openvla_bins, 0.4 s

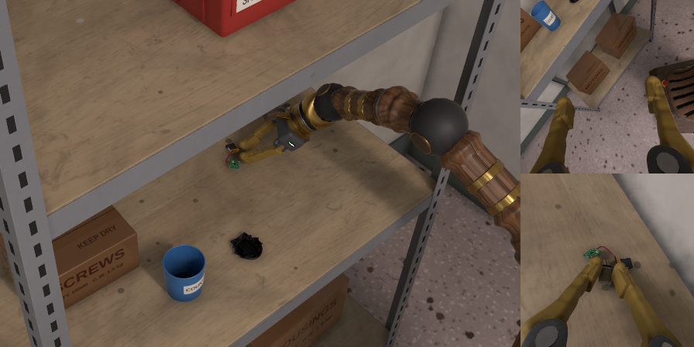R -24 -46 1745, -78 43 46, -6 -77 63, 15. L 115 426 1211, -21 -7 97, 97 11 22, 100. Camera 1953, 6 -67 -74

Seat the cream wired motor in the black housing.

128 151 104 120 169 161 29 128 128 128 128 128 128 255
